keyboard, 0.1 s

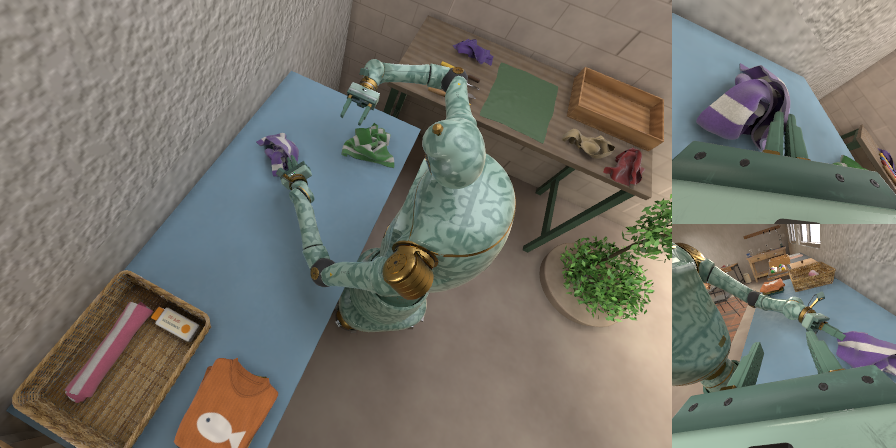R 166 895 858, -41 27 -87, -90 1 43, 60. L -49 1066 779, -23 25 94, 79 -52 33, 4. Base. Camera 1148, 11 90 43, 99 -12 0

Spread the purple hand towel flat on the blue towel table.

L> a1 r11 s4 z2
